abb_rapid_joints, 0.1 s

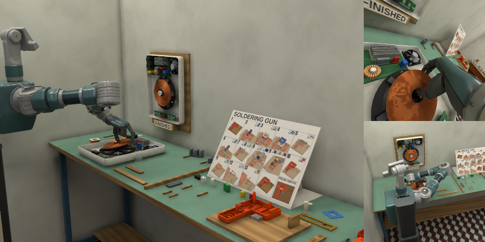R joints 102 50 -117 128 -131 103 -50, 475 -225 73, 11 -14 -98, 61 -77 18, 46, tips 16 16 124, 24 77 125, 7 77 125, -10 42 56, -22 42 51. Torso joints 610. Base. Camera -513 -1896 605, 61 76 -22, 78 -63 -1
MoveAbsJ [101.8,50.0,-116.5,128.3,-131.0,103.2,-49.8], vmax, fine, tool0;
g_MoveTo 46.4;
Set_thumb [15.9,15.7,124.4];
Set_index [23.6,77.4,125.2];
Set_middle [6.7,76.8,124.9];
Set_ring [-9.9,42.1,56.1];
Set_little [-21.7,41.6,50.9];
Set_torso [610.4];
Set_base [0.0,0.0,0.0];

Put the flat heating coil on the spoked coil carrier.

MoveAbsJ [101.5,50.3,-116.7,128.0,-131.4,102.6,-49.9], vmax, fine, tool0;
g_MoveTo 31.9;
Set_thumb [17.2,39.7,119.3];
Set_index [22.6,65.2,123.3];
Set_middle [6.3,65.8,122.1];
Set_ring [-10.4,41.6,56.7];
Set_little [-21.4,41.6,50.9];
